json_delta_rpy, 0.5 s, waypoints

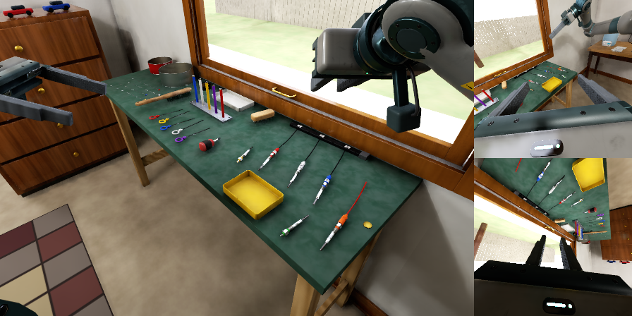R 567 -392 330, 81 10 -58, -8 100 6, 36. L 551 77 305, 5 -94 -33, -100 -6 3, 128. Camera 110 -277 516, 78 10 -62, 9 -99 -5

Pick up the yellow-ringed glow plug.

{"right": {"position": {"x": 102.5, "y": 89.0, "z": -131.4}, "rotation": {"roll": 0.5, "pitch": 25.7, "yaw": -12.9}}, "left": {"position": {"x": 0.1, "y": -0.2, "z": 0.1}, "rotation": {"roll": -0.1, "pitch": 0.0, "yaw": 0.0}}}
